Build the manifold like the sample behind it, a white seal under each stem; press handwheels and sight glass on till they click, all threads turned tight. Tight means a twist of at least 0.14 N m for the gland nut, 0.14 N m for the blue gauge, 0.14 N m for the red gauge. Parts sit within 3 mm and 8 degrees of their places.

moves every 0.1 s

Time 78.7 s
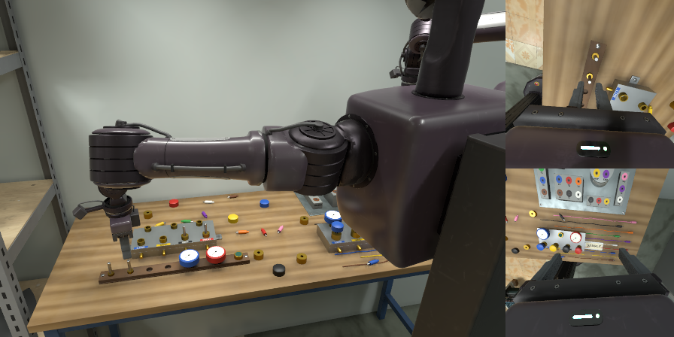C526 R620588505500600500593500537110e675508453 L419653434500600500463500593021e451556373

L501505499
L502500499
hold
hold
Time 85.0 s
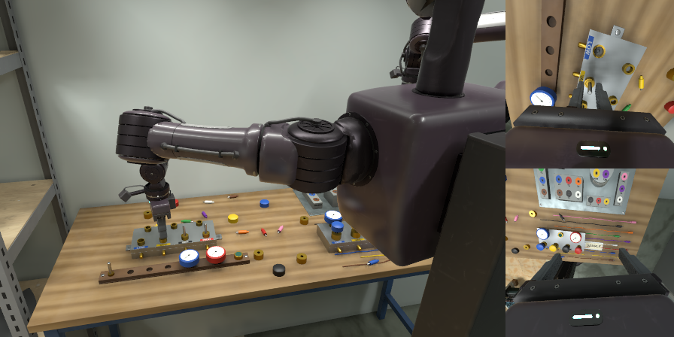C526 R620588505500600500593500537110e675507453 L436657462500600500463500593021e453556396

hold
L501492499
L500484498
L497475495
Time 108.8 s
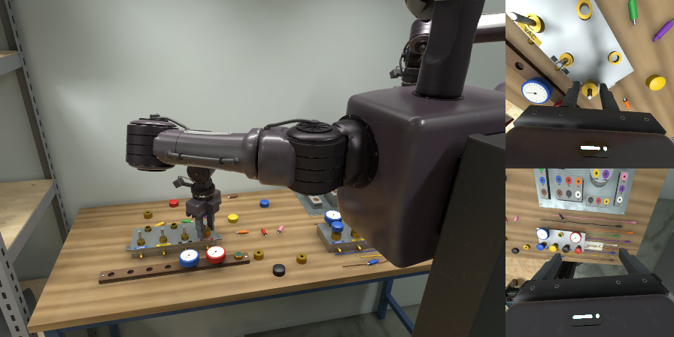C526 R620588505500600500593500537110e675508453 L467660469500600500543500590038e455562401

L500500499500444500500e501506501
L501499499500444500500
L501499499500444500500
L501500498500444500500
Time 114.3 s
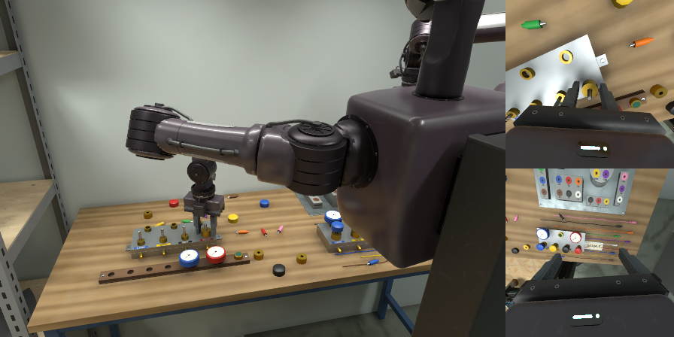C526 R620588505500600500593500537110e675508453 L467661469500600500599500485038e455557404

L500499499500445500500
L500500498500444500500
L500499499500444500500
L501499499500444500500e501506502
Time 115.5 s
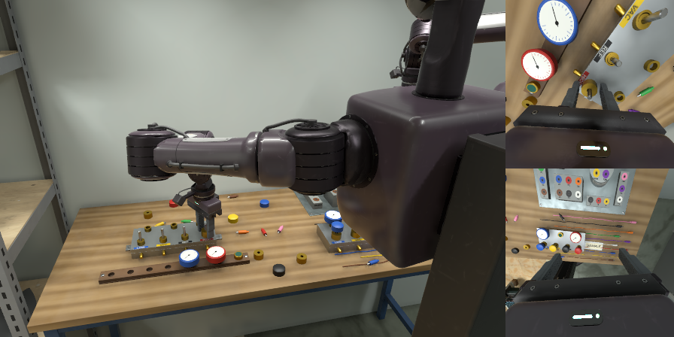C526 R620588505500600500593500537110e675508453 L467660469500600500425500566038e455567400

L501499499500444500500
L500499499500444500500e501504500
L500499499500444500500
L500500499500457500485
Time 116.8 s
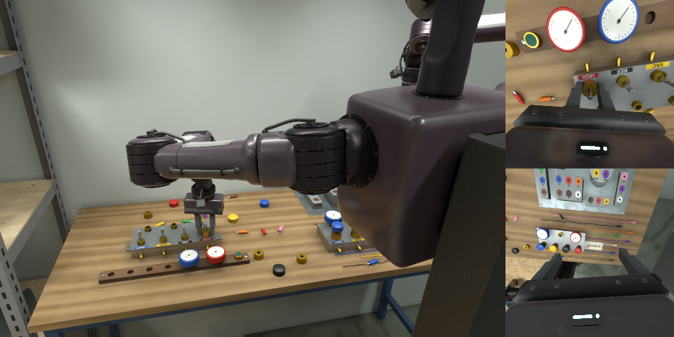C526 R620588505500600500593500537110e675508453 L467661469500600500401500515028e455568400

L500499499500556500500
L500499499500556500500
L500499499500556500500e502491506
L500499499500556500500
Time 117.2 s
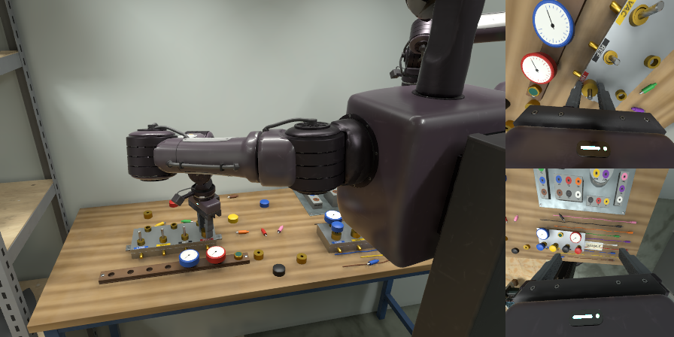C526 R620588505500600500593500537110e675508453 L467661469500600500447500585028e455565400

L500499499500556500500
L500499499500556500500
L500499499500556500500
L500499499500556500500
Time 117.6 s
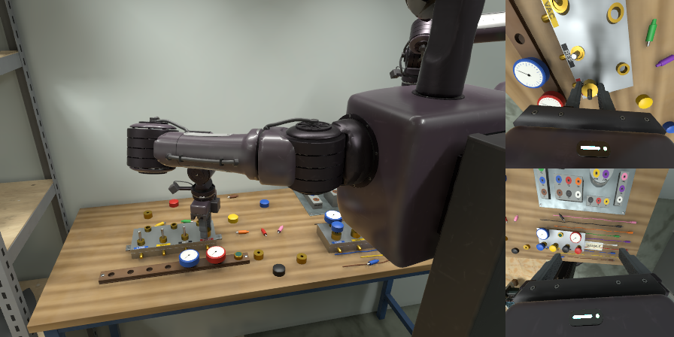C526 R620588505500600500593500537110e675508453 L467661469500600500529500596028e455563401

L500499499500556500500e503491506
L500499499500556500500
L500499499501556501500
L500499499501556500500
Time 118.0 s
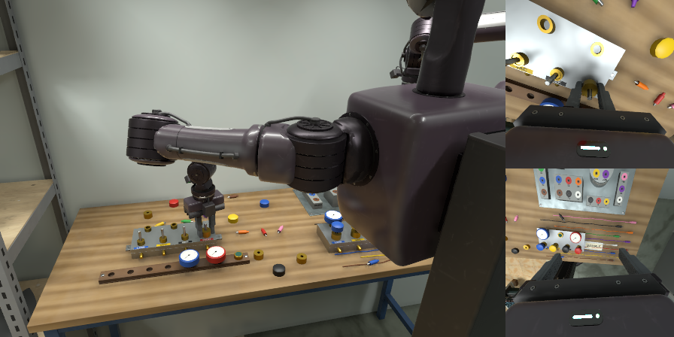C526 R620588505500600500593500537110e675507454 L467661469500600500591500541028e455559402

L500499499500556500500
L500499499500556501500e505490507
L500499499500556500500
L500499499500556500500
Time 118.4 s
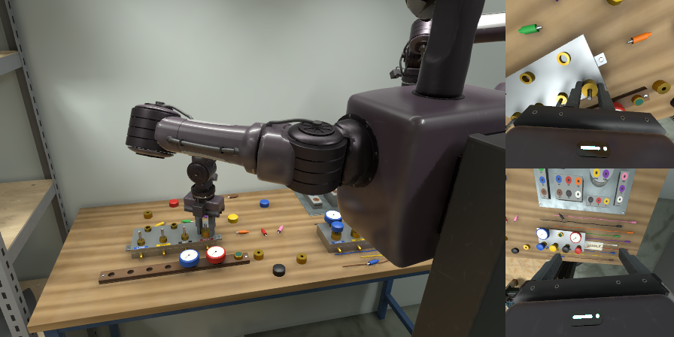C526 R620588505500600500593500537110e675508453 L467661469500600500591500458028e456556404

L500499499500556501500
L500499499500556500500
L500499499501543500500e504491505
L500499499501520500500
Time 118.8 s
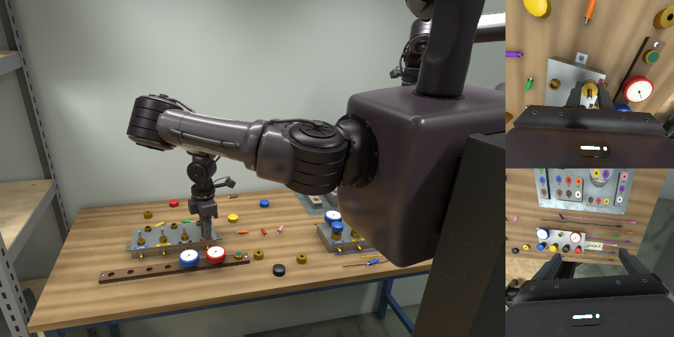C526 R620588505500600500593500537110e675508453 L467661469500600500535500406028e457552406

L500499499500505500500
hold
hold
L500499499500500500510
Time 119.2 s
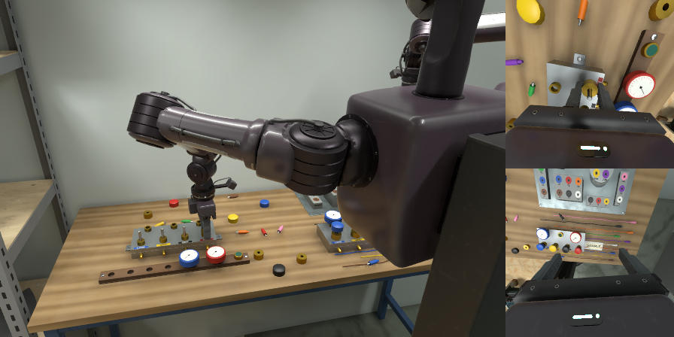C526 R620588505500600500593500537110e675508453 L467661469500600500531500405028e457551406

hold
hold
hold
L500499499501487500500
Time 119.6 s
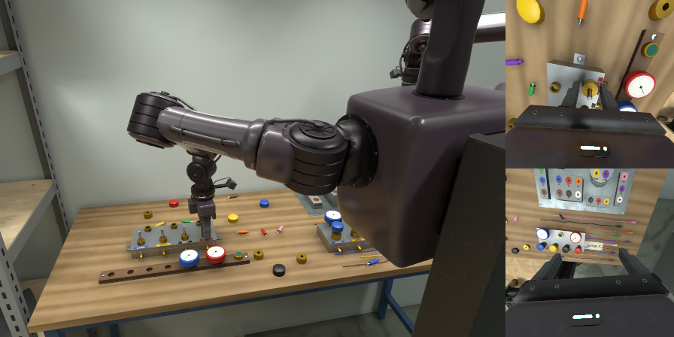C526 R620588505500600500593500537110e675508453 L467661469500600500533500406038e457551406

L500499499500464500500
L500499499500449500500
L500500499500445500500
L500500498500444500500
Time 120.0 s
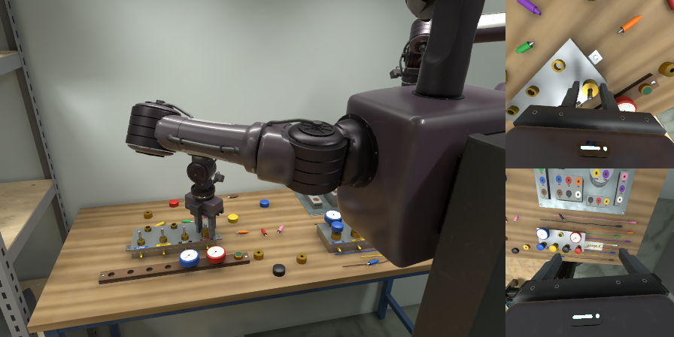C526 R620588505500600500593500537110e675508453 L467661469500600500589500454038e456555404

L501499499500444500500e500507500
L500499499500444500500
L501499499500444500500
L500500498500444500500
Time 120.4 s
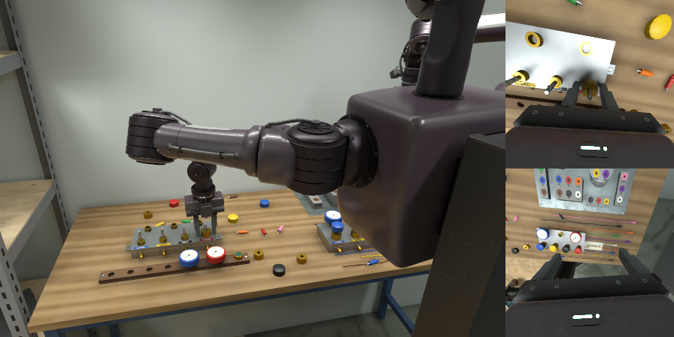C526 R620588505500600500593500537110e675508453 L467661469500600500593500537038e455559403

L500499499500444500500
L500499499500444500500e501507502
L500499500500445500500
L500499499500444500500
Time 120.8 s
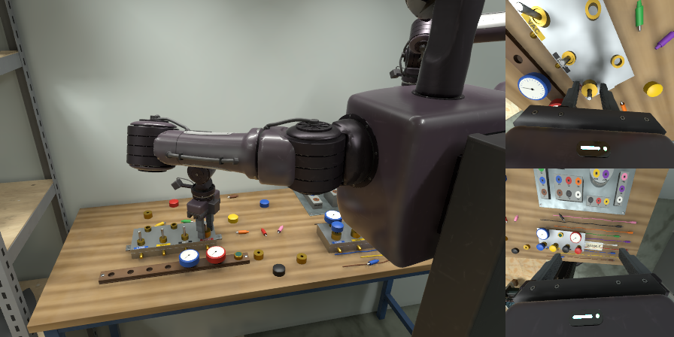C526 R620588505500600500593500537110e675508453 L467661469500600500533500594038e455562402

L501500499500444500500
L501500499500444500500e501504501
L500499499500444500500
L500499499500444500500
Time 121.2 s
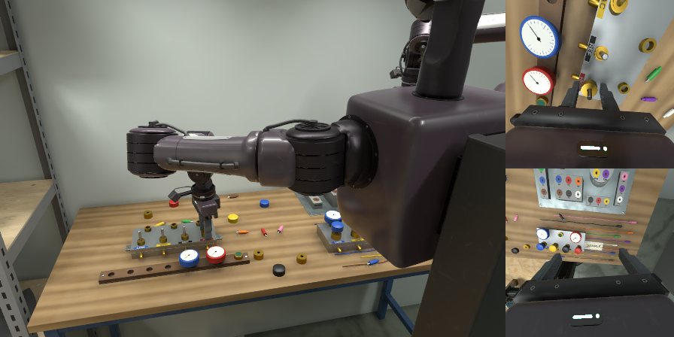C526 R620588505500600500593500537110e675508453 L467661469500600500450500587038e455565401

L501499499500444500500
L500499499500444500500
L500499499500444500500
L500500499500444500500e501503500
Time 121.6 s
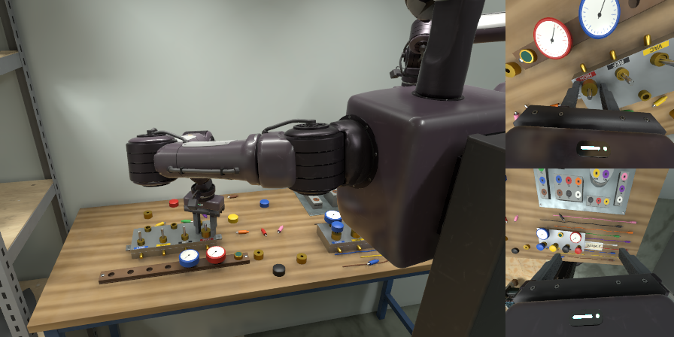C526 R620588505500600500593500537110e675508453 L467661469500600500402500519038e455569400

L500500499500445500500
L501499499500457500500
L501499499500479500500
L501499499
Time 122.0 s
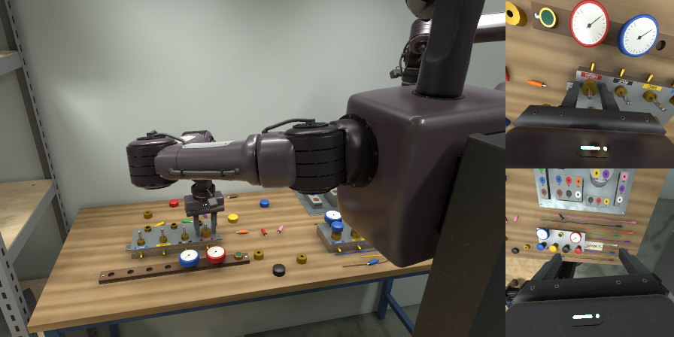C526 R620588505500600500593500537110e675508453 L467661469500600500405500469038e455570400

hold
hold
L500499499500501500481
hold
hold
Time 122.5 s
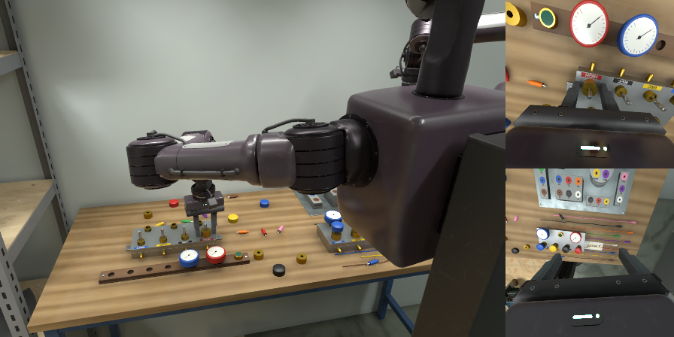C526 R620588505500600500593500537110e675508453 L467661469500600500405500470038e455570400

hold
hold
hold
hold
hold
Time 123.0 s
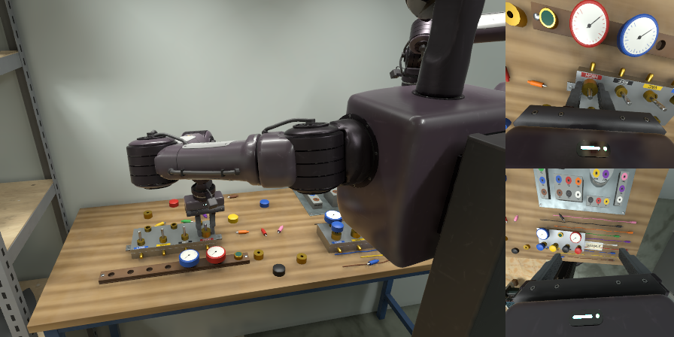C526 R620588505500600500593500537110e675508453 L467661469500600500405500470028e455570400

L500500499501512500500
L500500499501534500500
L500500499500549500500
L500500499500553500500
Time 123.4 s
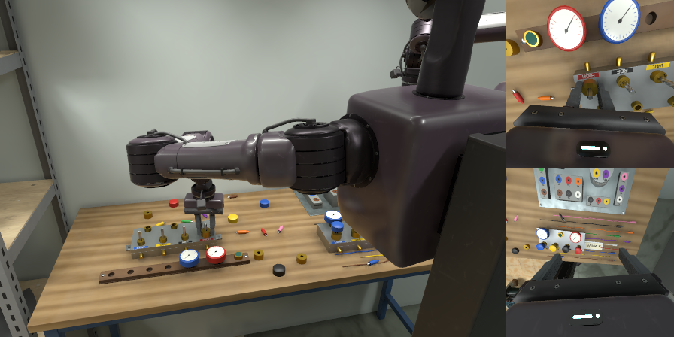C526 R620588505500600500593500537110e675508453 L467661469500600500401500514028e455569400

L500500499500553500500e501492504
L500500499500554500500
L500500499500554500500
L500500499500554500500
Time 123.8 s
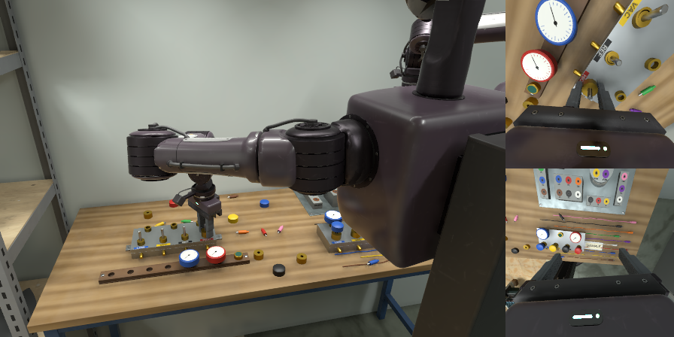C526 R620588505500600500593500537110e675508453 L467661469500600500442500582028e455566401

L500500499500554500500
L500500499500554500500e502493505
L499500499500554500500
L499500499500553500500
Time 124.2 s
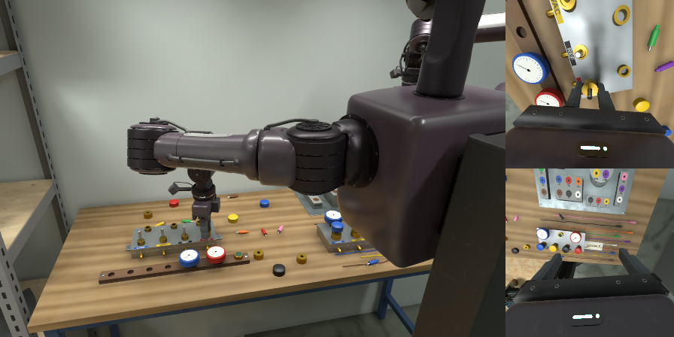C526 R620588505500600500593500537110e675508453 L467661469500600500521500598028e455563401

L500500499501553500500e502491505
L500500500501554500500
L500500500500554500500
L500500500501554500500
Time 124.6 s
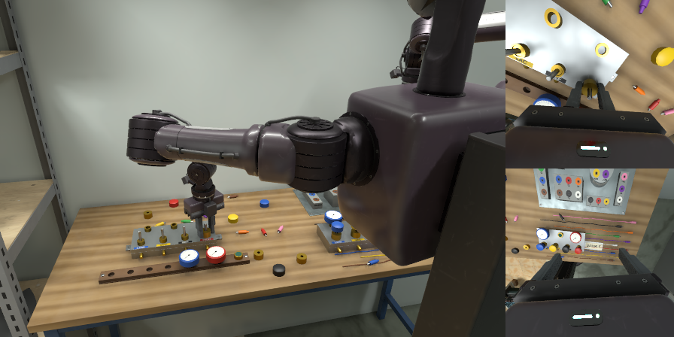C526 R620588505500600500593500537110e675507454 L467661469500600500586500551028e455560403

L500500500501554500500
L500500500500554500500
L500500500501554500500
L500500500501553500500e502490504
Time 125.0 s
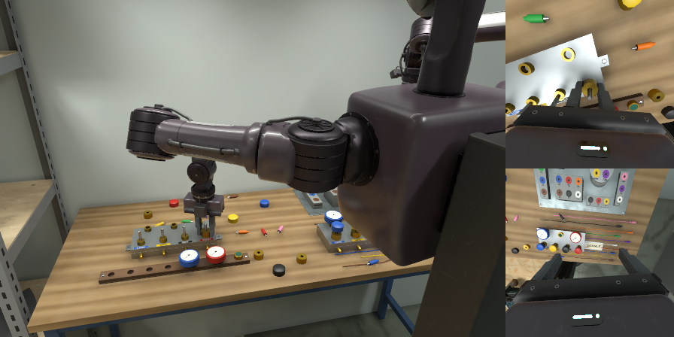C526 R620588505500600500593500537110e675507454 L467661468500600500596500472028e455557404

L500500500500553500500
L500500500500554500500
L501500500501547500500
L501500499501535500500
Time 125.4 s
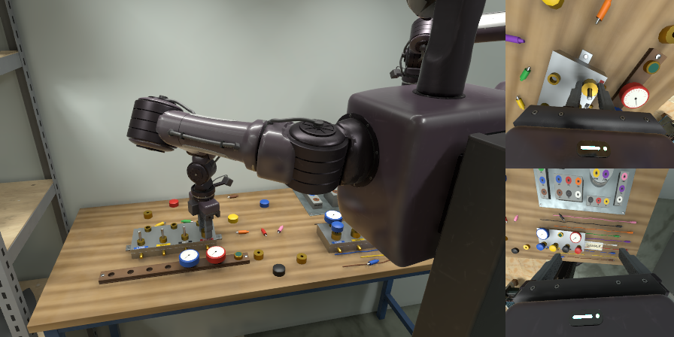C526 R620588505500600500593500537110e675508453 L467661469500600500549500413028e456553405

L501500499500522500500
L500500499500511500500
hold
hold
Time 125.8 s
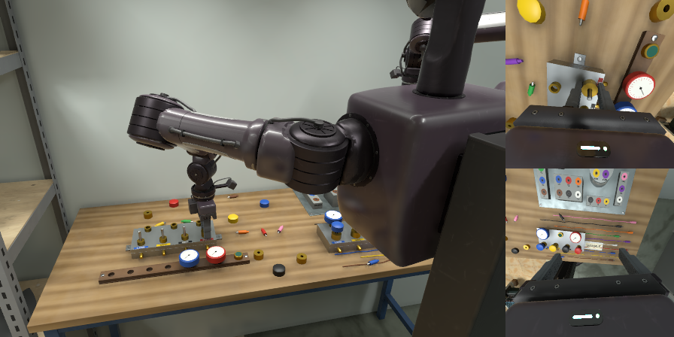C526 R620588505500600500593500537110e675508453 L467661469500600500532500405029e457552406

hold
hold
L500500499500501500510
L500500499500501500509
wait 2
L500499499
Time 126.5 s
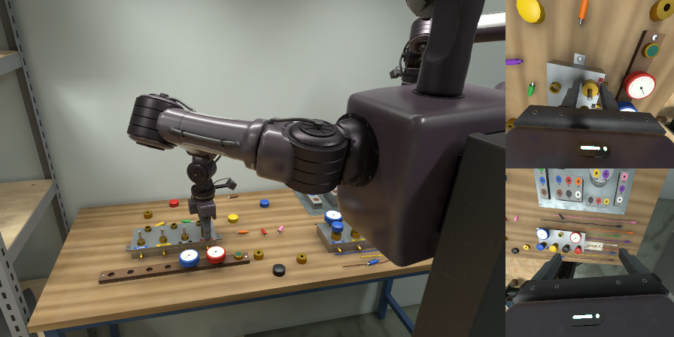C526 R620588505500600500593500537110e675508453 L467661469500600500531500405038e457552406

hold
hold
hold
L500492499
L500483499501500500506
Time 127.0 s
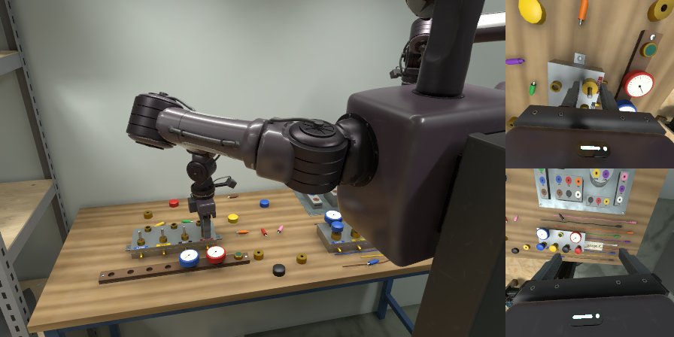C526 R620588505500600500593500537110e675508453 L467659469500600500531500405038e456552405

L501471499
L504462497500497500500e499483494
L513466493500488500500
L523478488500478500500
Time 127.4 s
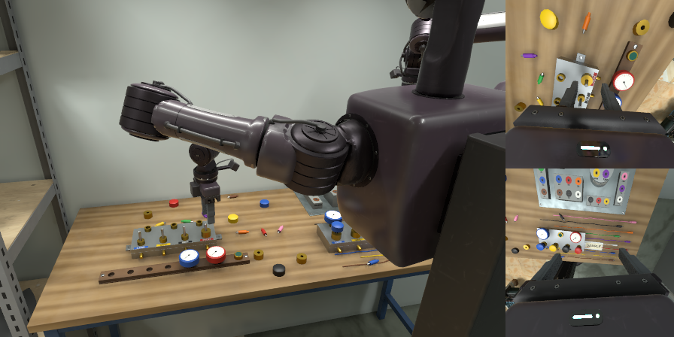C526 R620588505500600500593500537110e675508453 L471645467500600501543501410044e456546401

L535492483499466500500
L544501479499458500500
L547505477500454500500
L548505477500453500500e507506514
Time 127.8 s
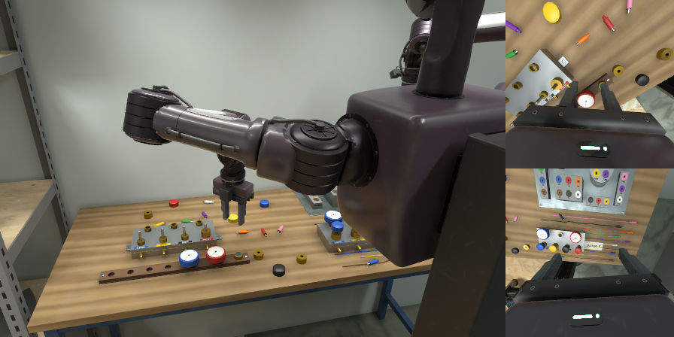C526 R620588505500600500593500537110e675508453 L491645462500600500588500453044e456548403

L548505477500453500500e511505519
L548505477500453500500e512508521
L548505477500453499500e517510524
L548505477500452499500e520510526
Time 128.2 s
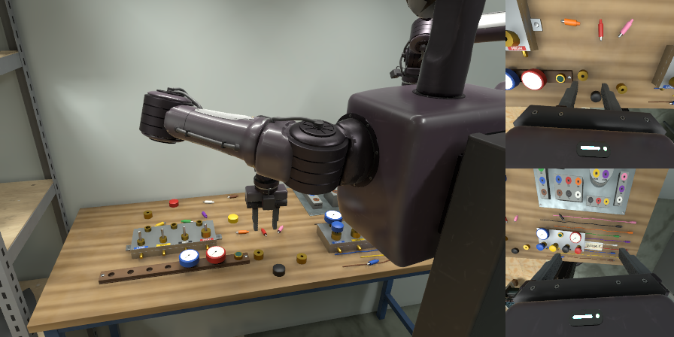C526 R620588505500600500593500537110e675508453 L514648456500600500598500522044e460551412

L546504477500453499500e526504528
L545504478500455500500e530502530
L539506481500461500500e530503527
L532508484500468499500e526501521
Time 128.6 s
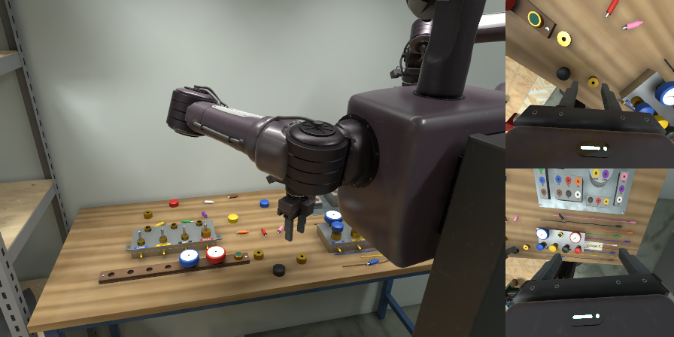C526 R620588505500600500593500537110e675508453 L534650451500600500566500575044e469553427

L520516489500478499500e521507515
L509524494500489500500e513515510
L503524497500496500500e506516506
L500517498e502510503
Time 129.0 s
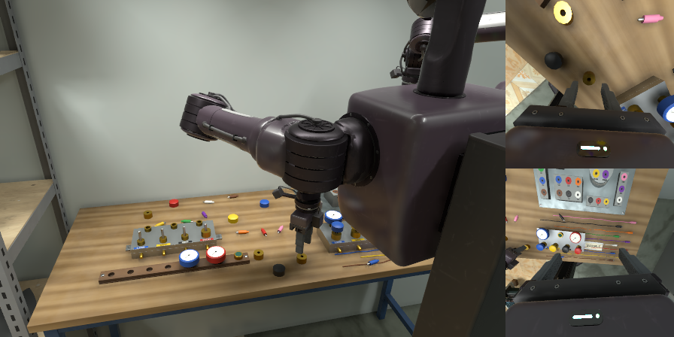C526 R620588506500600500593500537110e675507453 L539660450500600500553500585044e475558433

L499508499
hold
hold
L499500499
L499500499
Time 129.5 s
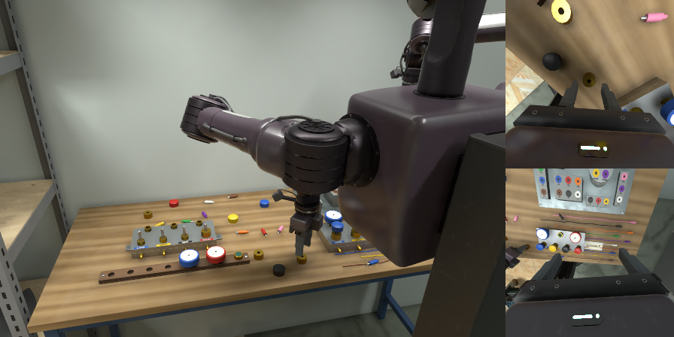C526 R620588505500600500593500537110e675508453 L539661450500600500554500584044e475559433

hold
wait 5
L498500499
hold
hold
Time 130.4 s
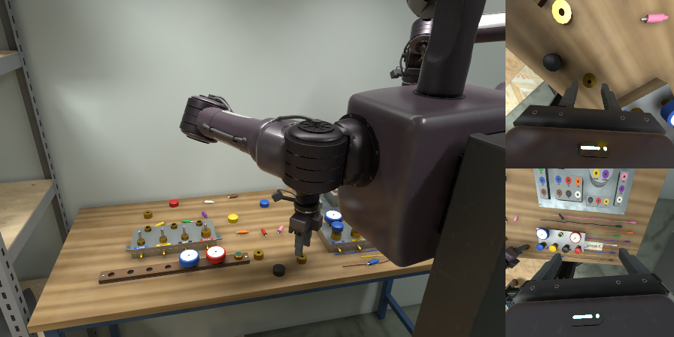C526 R620588505500600500593500537110e675508453 L538661450500600500554500584044e475559433

hold
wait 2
L500503498500494499500
L499507498500489499500
L499514499500486500500
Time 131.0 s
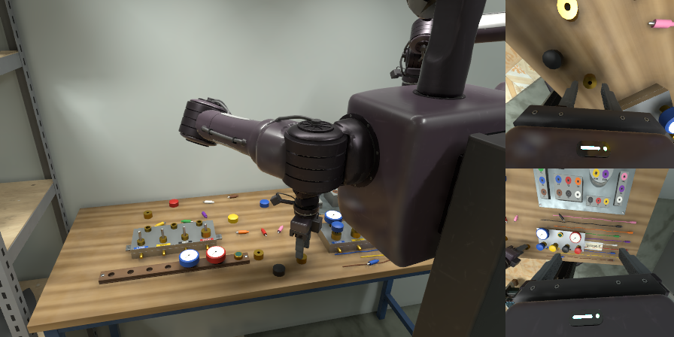C526 R620588505500600500593500537110e675508453 L538664450500600500544500590044e475561432

L499518499500485500500
L500516498500491500500
L499512499
L499506499
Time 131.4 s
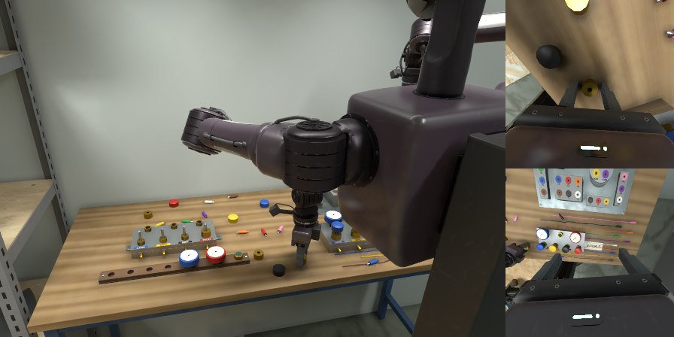C526 R620588505500600500593500537110e675508453 L538670450500600500533500594044e475566433

hold
hold
L500499499500499500479
hold
hold
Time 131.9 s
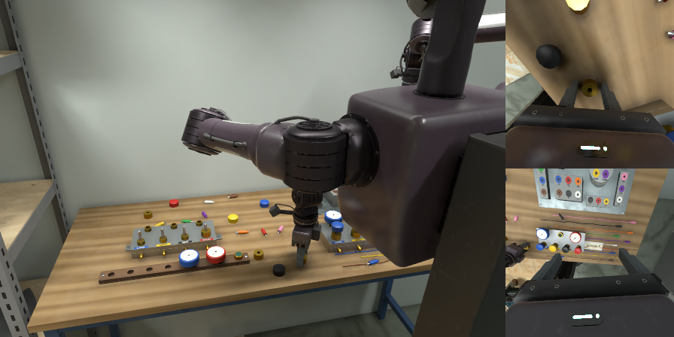C526 R620588505500600500593500537110e675508453 L538670450500600500533500594044e476566433

L499500499
hold
hold
hold
hold
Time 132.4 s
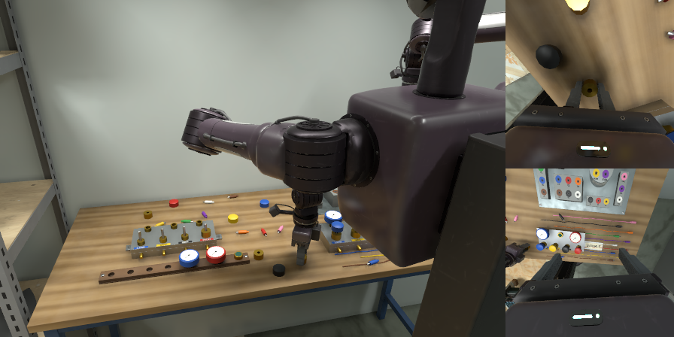C526 R620588505500600500593500537110e675508453 L538670450500600500533500594028e476566433

L499500499501500500494
hold
hold
L500493499
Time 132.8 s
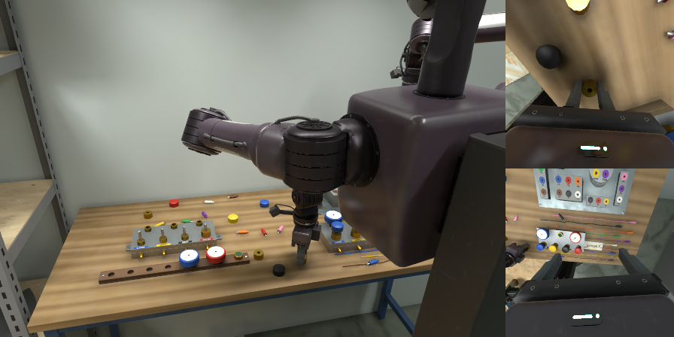C526 R620588505500600500593500537110e675508453 L538670450500600500533500594028e475566433

L500484499
L499472499e496480500
L498462499
L495456500499496500500
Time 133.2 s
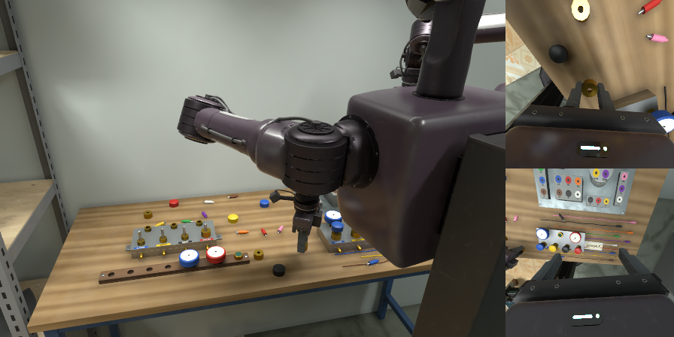C526 R620588505500600500593500537110e675508453 L538656450500600501532499595028e474559432

L488457502499489500500e486469489
L475469508500476500500e480471482
L463482513500465500500e471485474
L456491516500458499500e468497469
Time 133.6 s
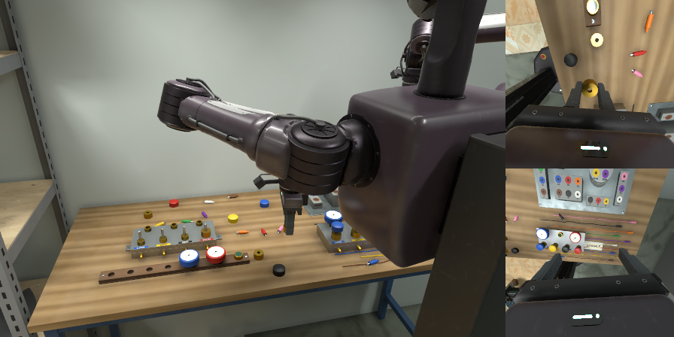C526 R620588505500600500593500537110e675508453 L525644452500600500491500600028e466548422

L452494517500454500500e471501469
L451495517500453500500e476503470
L452495517500453500500e479497471
L452495517500453500500e486493476
